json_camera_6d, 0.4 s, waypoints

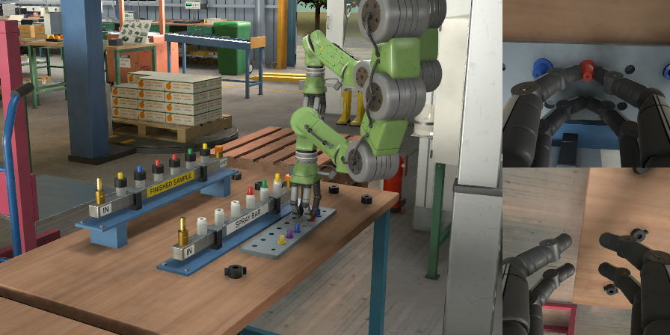R 209 -154 2268, 0 97 26, -35 24 -91, 28, tips 18 -22 147, 18 21 147, -18 21 147, -18 -21 147. L 149 127 1883, 0 97 26, -46 23 -86, 7, tips 18 12 146, 18 -11 147, -18 -6 145, -18 5 145. Base. Camera 633, 0 -97 -26
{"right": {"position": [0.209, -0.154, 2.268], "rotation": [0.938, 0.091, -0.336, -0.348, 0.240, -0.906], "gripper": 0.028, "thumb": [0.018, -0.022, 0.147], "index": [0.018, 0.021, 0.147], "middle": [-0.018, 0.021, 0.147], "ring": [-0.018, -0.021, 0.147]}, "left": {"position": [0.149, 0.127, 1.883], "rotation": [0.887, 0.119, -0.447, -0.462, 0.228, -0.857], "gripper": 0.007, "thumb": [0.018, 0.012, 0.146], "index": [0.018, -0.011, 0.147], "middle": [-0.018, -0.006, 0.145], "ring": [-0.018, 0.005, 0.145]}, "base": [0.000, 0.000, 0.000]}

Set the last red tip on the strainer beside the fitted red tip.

{"right": {"position": [0.209, -0.154, 2.267], "rotation": [0.937, 0.090, -0.336, -0.348, 0.239, -0.907], "gripper": 0.028, "thumb": [0.018, -0.022, 0.147], "index": [0.018, 0.021, 0.147], "middle": [-0.018, 0.021, 0.147], "ring": [-0.018, -0.021, 0.147]}, "left": {"position": [0.144, 0.110, 1.876], "rotation": [0.887, 0.119, -0.447, -0.462, 0.228, -0.857], "gripper": 0.000, "thumb": [0.018, 0.001, 0.141], "index": [0.018, 0.007, 0.138], "middle": [-0.018, 0.008, 0.138], "ring": [-0.018, -0.009, 0.138]}, "base": [0.000, 0.000, 0.000]}
